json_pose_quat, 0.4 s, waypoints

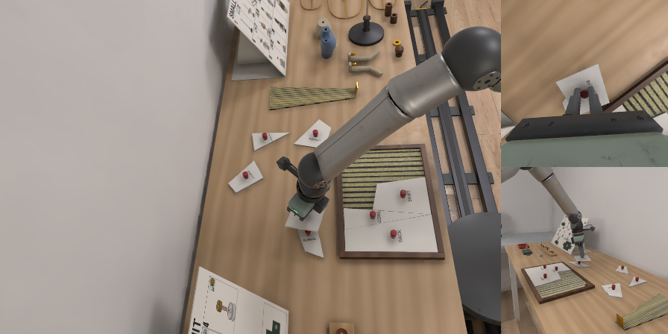R 632 124 74, 17 -12 -98, -58 -81 0, 14. Base. Camera 552 694 1062, 19 -58 -80, -98 -8 -17
{"arm": {"position": [0.632, 0.124, 0.074], "rotation": [0.031, 0.947, -0.304, 0.102], "gripper": 0.014}, "base": [0.000, 0.000, 0.000]}

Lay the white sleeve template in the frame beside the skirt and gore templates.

{"arm": {"position": [0.577, 0.088, 0.074], "rotation": [0.060, 0.828, -0.551, 0.086], "gripper": 0.000}}
